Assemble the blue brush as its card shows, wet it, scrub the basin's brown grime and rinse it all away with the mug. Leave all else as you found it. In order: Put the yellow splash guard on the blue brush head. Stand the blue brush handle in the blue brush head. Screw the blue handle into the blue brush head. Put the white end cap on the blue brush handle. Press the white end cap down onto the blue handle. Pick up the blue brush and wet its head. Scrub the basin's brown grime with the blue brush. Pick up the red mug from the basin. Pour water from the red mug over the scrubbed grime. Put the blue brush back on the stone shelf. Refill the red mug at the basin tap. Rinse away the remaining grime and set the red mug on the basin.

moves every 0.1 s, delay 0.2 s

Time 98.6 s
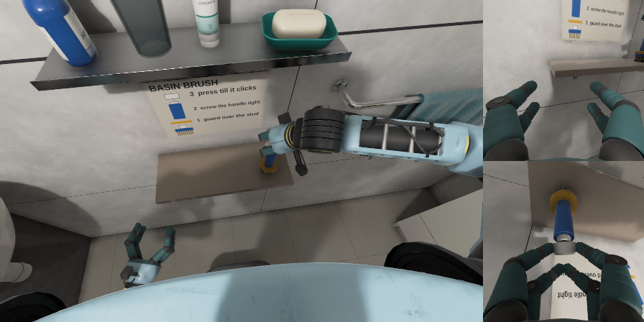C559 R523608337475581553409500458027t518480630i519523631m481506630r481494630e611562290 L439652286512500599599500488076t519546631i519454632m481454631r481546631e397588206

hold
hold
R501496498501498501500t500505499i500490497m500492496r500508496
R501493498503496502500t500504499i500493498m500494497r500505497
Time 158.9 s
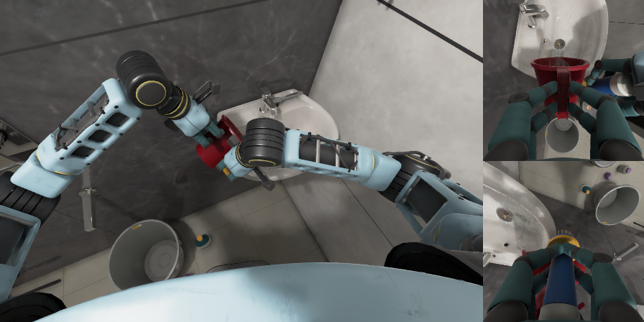C559 R497615321474591534427505432000t519495627i519505629m481512629r481485630e584586294 L484598335535590525550505413011t519513631i519486631m481486631r481513630e407579280

R499501508 L504499509497500505500
R499501509 L503499510497500505500
R499501508 L503499510497500505500
R498501509 L503500510497500504500
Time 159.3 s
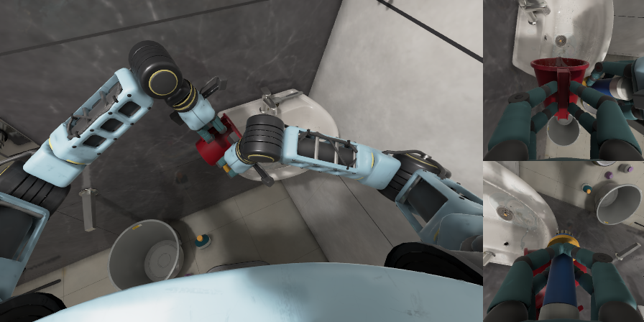C559 R497616324474591534427505432000t519495627i519505629m481512629r481485630e584586295 L485598339530593522549505413011t519513631i519486631m481486631r481513630e412577284

R498501508 L503500510497500504500
R498501509 L503500510497500505500
R499500508 L503500509497500505500
R499500507 L503500508497500504500
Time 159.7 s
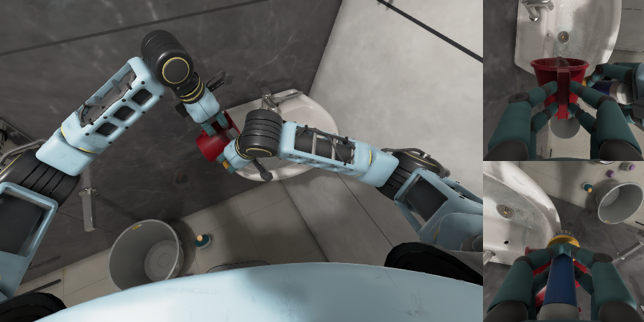C559 R497616327474591534427505432000t519495627i519505629m481512629r481485630e584586295 L486599343524595519549505413011t519513631i519486631m481486631r481513630e416574288

R500499505 L504499506497500503500
R500499503 L503498504
R499498501 L499497499500501499500e499496502
R497497498 L492497494503500494500
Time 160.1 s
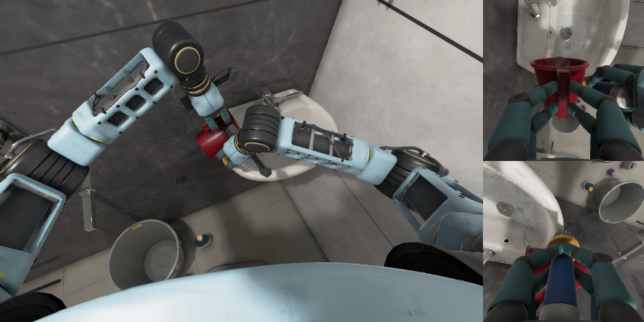C559 R496617330474591534427505432000t519495627i519505629m481512629r481485630e583585296 L487599346519597516549505413011t519513631i519486631m481486631r481513630e421572291

R495496496 L485498490506500489500
R492495495 L480498487508500485500
R492495495 L477498486509500483500
R493495496 L478499486509500482500
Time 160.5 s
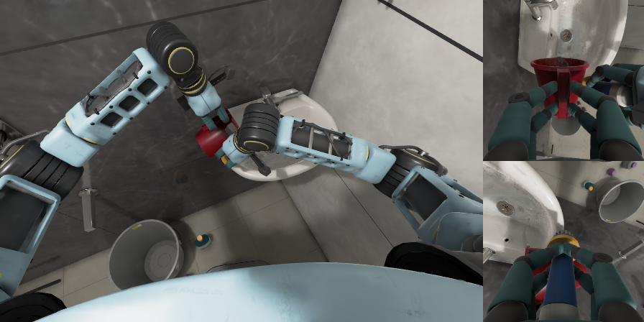C559 R496616330474591534427504432000t519495627i519505629m481512629r481485630e582585296 L485598346524595519549505413011t519513631i519486631m481486631r481513630e416572289

R495496496 L480501487509500482500
R496496497 L482503488509501482500
R497496497 L483503489509501482500
R496496497 L485503490508500483500
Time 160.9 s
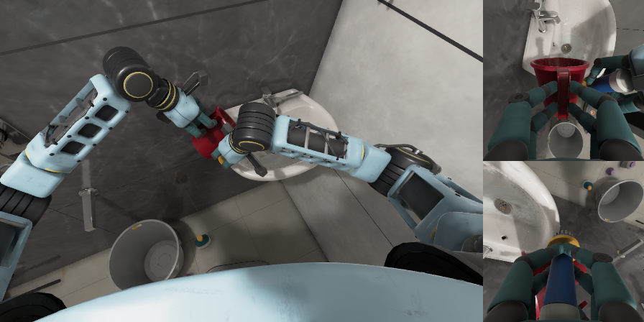C559 R494614329474591534427505432000t519495627i519505629m481512629r481485630e580585297 L478598342543585530551505414011t519513631i519486631m481486631r481513630e403579276

R497497497 L488503491506500487500
R498498498
hold
hold
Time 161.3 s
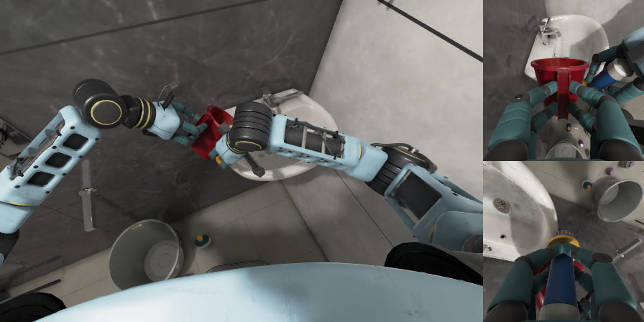C559 R492613328474591534427505432000t519495627i519505629m481512629r481485630e579585298 L473599339558572538551504414011t519513631i519486631m481486631r481513630e394582262

hold
hold
hold
hold
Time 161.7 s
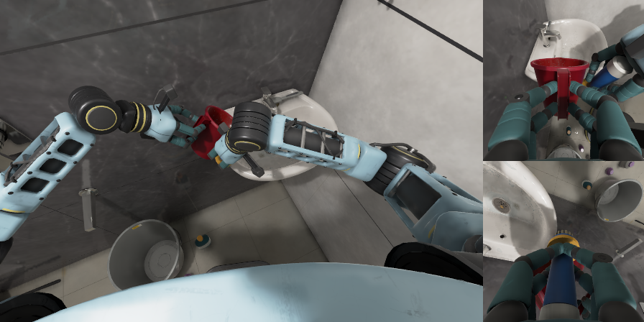C559 R492613328474591534427505432000t519495627i519505629m481512629r481485630e578585298 L472599339560570539551504414011t519513631i519486631m481486631r481513630e393582259

hold
hold
Lt499474486m500540471r500461471
hold
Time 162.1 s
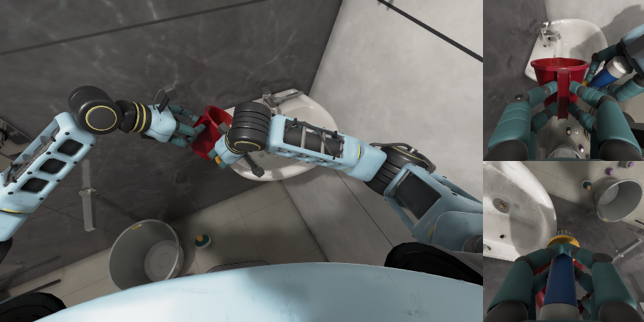C559 R492613328474591534427505432000t519495627i519505629m481512629r481485630e579585298 L472599339560570539551504414011t519513631i519486631m481486631r481513630e393582260

R503499499 L503499499
R510500500 L511498502497502503500
R518501501 L520497506494503506500
R524501502500501500500 L528496510491504508500
